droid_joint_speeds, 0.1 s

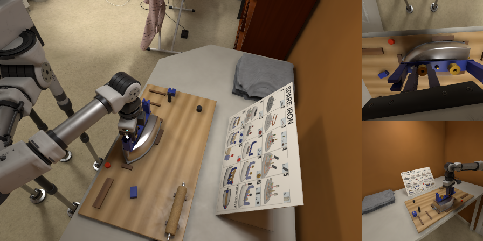R joints 71 93 -81 137 -81 94 -123, 565 -12 114, 0 0 -100, -17 98 0, 23. Torso joints 601. Base. Camera 786 -374 752, -10 59 -80, 96 27 7

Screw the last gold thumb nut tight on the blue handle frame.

[0.00, 0.00, 0.00, 0.00, 0.00, 0.00, 0.00, 0.70, 0.000, 0.000, 0.000, 0.00]
